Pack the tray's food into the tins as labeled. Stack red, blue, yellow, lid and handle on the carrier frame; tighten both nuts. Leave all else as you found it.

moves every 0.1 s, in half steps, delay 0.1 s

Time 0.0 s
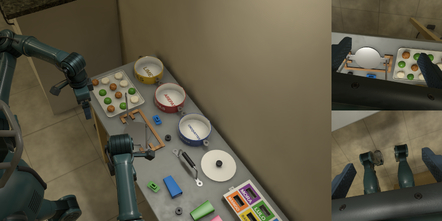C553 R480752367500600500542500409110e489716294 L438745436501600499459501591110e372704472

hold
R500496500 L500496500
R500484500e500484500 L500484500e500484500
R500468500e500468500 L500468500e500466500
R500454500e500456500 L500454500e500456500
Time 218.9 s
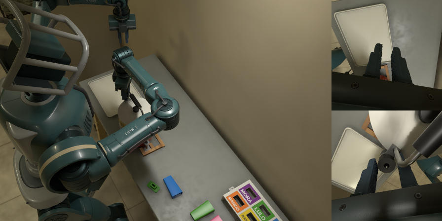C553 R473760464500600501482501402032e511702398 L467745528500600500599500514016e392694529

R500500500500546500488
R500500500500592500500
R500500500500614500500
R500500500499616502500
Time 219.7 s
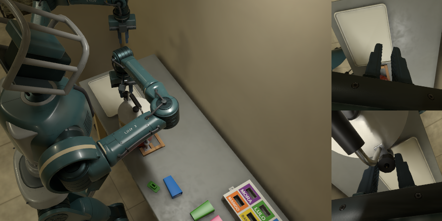C553 R473760464500600501401501487027e511700398 L467745528500600500599500514016e392694529

R500500500499568502500
R500500500500518500510
R500500500500458500505
R500500500500412500500
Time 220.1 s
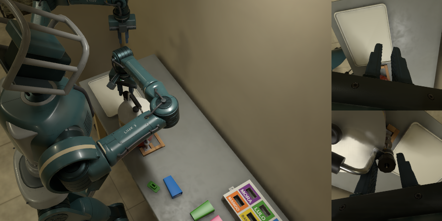C553 R473760464501600501403501523036e511699398 L467745528500600500599500514016e392694529

R500500500499388502500
R500500500500386500500
R500500500500386500500
R500500500500384500500
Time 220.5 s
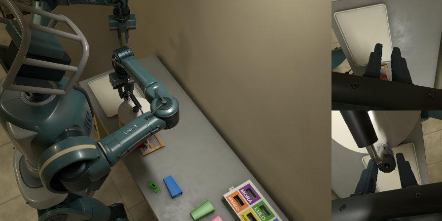C553 R473760464500600501415501447032e511700398 L467745528500600500599500514016e392694529

R500500500500384500500
R500500500500394500500
R500500500500434500500
R500500500500484500488
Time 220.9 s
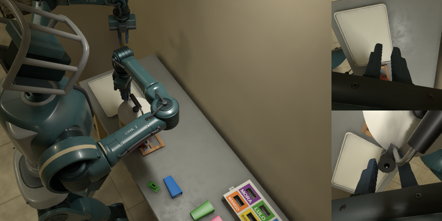C553 R473760464500600501477501403032e511701398 L467745528500600500599500514016e392694529

R500500500500544500500
R500500500500590500500
R500500500500612500500
R500500500500614500500
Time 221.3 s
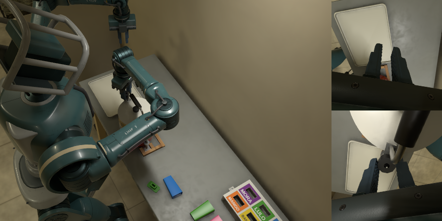C553 R473760464500600501442501419027e511701398 L467745528500600500599500514016e392694529

R500500500500616500500
R500500500500616500490
R500500500500616500500
R500500500500606500500
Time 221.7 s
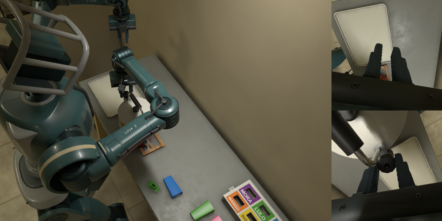C553 R473760464500600501401500489027e511700398 L467745528500600500599500514016e392694529

R500500500500566500500
R500500500500516500510
R500500500500456500505
R500500500500410500500
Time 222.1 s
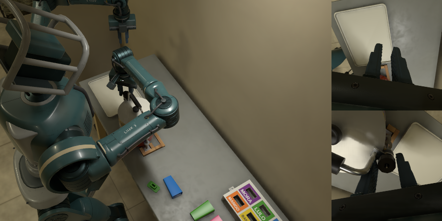C553 R473760464501600501403500523034e511699399 L467745528500600500599500514016e392694529

R500500500500388500500
R500500500500386500500
R500500500500386500500
R500500500500384500500
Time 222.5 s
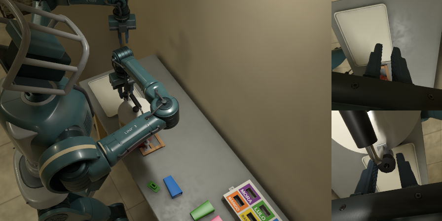C553 R473760464500600501415501447032e511700398 L467745528500600500599500514016e392694529

R500500500500384500500
R500500500500394500500
R500500500500434500500
R500500500500484500488
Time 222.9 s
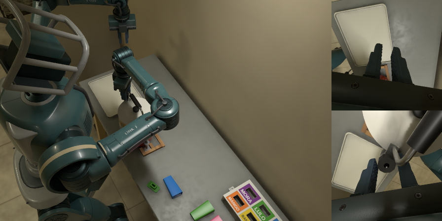C553 R473760464500600501477501403032e511701398 L467745528500600500599500514016e392694529

R500500500500544500500
R500500500500590500500
R500500500500612500500
R500500500500614500500
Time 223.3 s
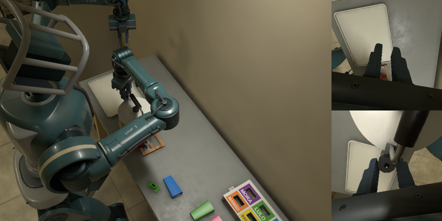C553 R473760464500600501442501419027e511701398 L467745528500600500599500514016e392694529

R500500500500616500500
R500500500499616502490
R500500500499616502500
R500500500500608500500
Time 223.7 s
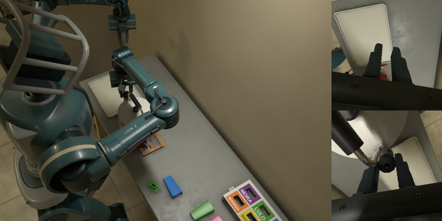C553 R473760464500600501401500488027e511700399 L467745528500600500599500514016e392694529

R500500500500566500500
R500500500500514500510
R500500500500456500505
R500500500500412500500
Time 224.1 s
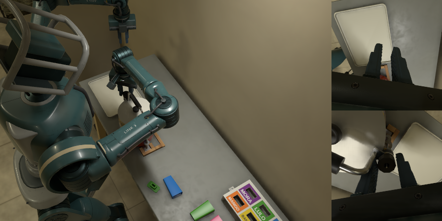C553 R473760464501600501403500523035e511699399 L467745528500600500599500514016e392694529

R500500500500388500500
R500500500500384500500
R500500500500384500500
R500500500500386500500
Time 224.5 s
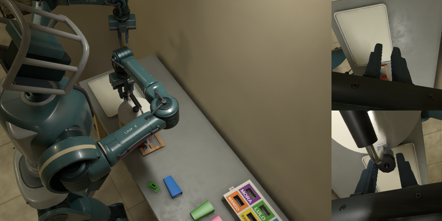C553 R473760464500600501415501447032e511700399 L467745528500600500599500514016e392694529

R501500498500386500500
R501500498500394500500
R500500500500432500500
R500500500500474500500
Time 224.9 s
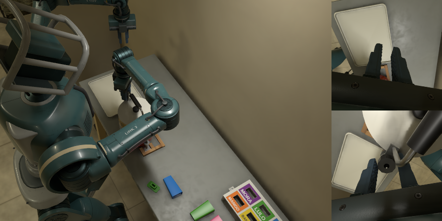C553 R473760464500600501477501403032e511701398 L467745528500600500599500514016e392694529

hold
R500500500500500500500
R500500500500508500488
R500500500500546500500
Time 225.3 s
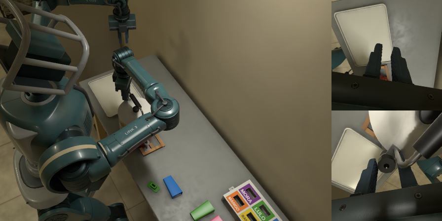C553 R473760464500600501482501402032e511702398 L467745528500600500599500514016e392694529

R500500500500588500500
R500500500500610500500
R500500500500614500500
R500500500499616502500
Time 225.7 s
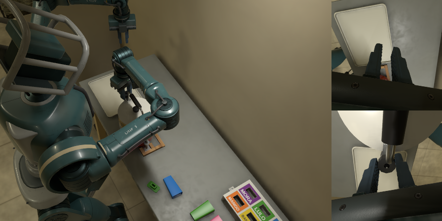C553 R473760464500600501427501431027e511701398 L467745528500600500599500514016e392694529

R500500500499614502490
R500500500500614500500
R500500500500608500500
R500500500500568500500
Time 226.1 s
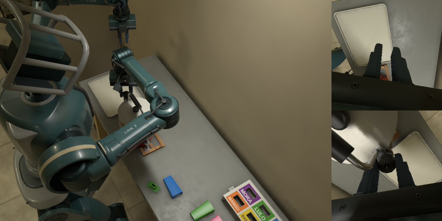C553 R473760464501600501400501507026e511700398 L467745528500600500599500514016e392694529

R500500500500518500510
R500500500500458500505
R500500500500412500500
R500500500500390500500
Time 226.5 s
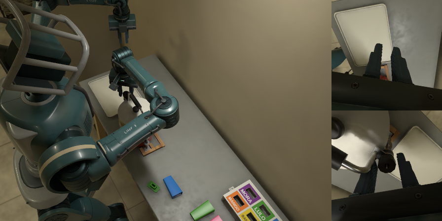C553 R473760464501600501400501506031e511700399 L467745528500600500599500514016e392694529

R500500500500386500500
R500500500500384500500
R500500500500384500500
R500500500500386500500
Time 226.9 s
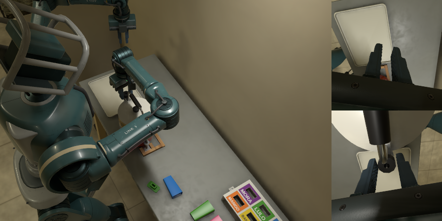C553 R473760464500600501428501430031e511701398 L467745528500600500599500514016e392694529

R500500500500394500500
R500500500500434500500
R500500500500484500488
R500500500500544500500
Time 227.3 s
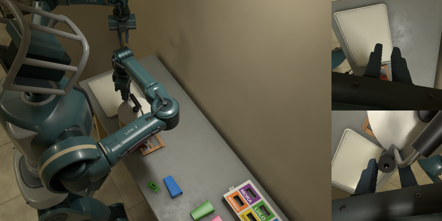C553 R473760464500600501480501402031e511702398 L467745528500600500599500514016e392694529

R500500500500590500500
R500500500500612500500
R500500500499614502491
R500500500499616502500
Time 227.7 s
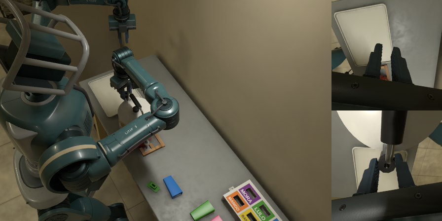C553 R473760464500600501426501433026e511701398 L467745528500600500599500514016e392694529

R500500500499614502500
R500500500499616502500
R500500500500608500500
R500500500500566500500
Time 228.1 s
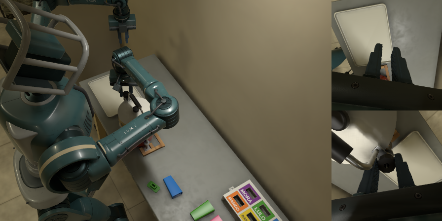C553 R473761464500600501400500509026e511700399 L467745528500600500599500514016e392694529

R500500500500516500510
R500500500500456500506
R500500500500410500500
R500500500500388500500
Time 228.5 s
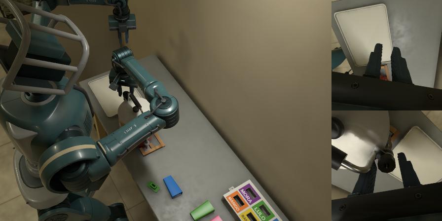C553 R473761464501600501400500506033e511700399 L467745528500600500599500514016e392694529

R500500500500386500500
R500500500500386500500
R500500500500384500500
R500500500500386500500
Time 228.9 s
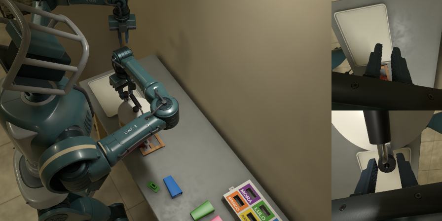C553 R473760464500600501428501431032e511701398 L467745528500600500599500514016e392694529

R500500500500392500500
R500500500500434500500
R500500500500484500483
R500500500500544500500
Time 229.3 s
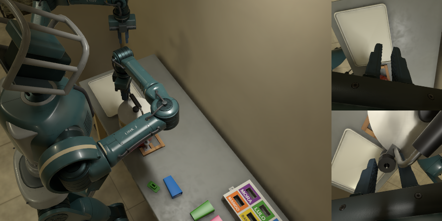C553 R473761464500600501480501402031e511702398 L467745528500600500599500514016e392694529

R500500500500590500500
R500500500500612500500
R500500500500616500500
R500500500500616500500
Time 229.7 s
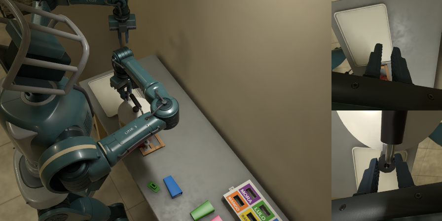C553 R473761464500600501426501433026e511701398 L467745528500600500599500514016e392694529

R500500500500614500500
R500500500500616500500
R500500500500608500500
R500500500500566500500
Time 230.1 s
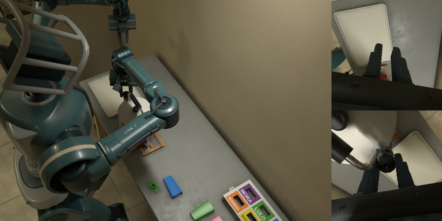C553 R473761464501600501400501509026e511700399 L467745528500600500599500514016e392694529

R500500500500514500510
R500500500500456500506
R500500500500410500500
R500500500500390500500
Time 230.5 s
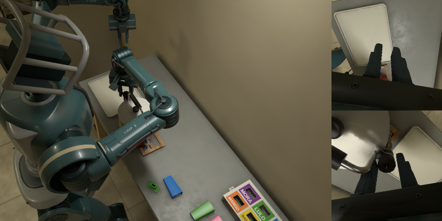C553 R473761464501600501400501506032e511700399 L467745528500600500599500514016e392694529

R500500500500386500500
R500500500500386500500
R500500500500384500500
R500500500500384500500
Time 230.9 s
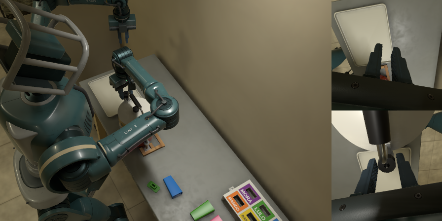C553 R473761464500600501428501430032e511701398 L467745528500600500599500514016e392694529

R501500498500394500500
R501500498500432500500
R500500500500472500500
hold
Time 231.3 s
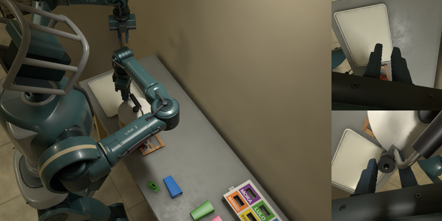C553 R473761464500600501482501402032e511702398 L467745528500600500599500514016e392694529

hold
R500500500500526500484
R500500500500550500500
R500500500500560500500
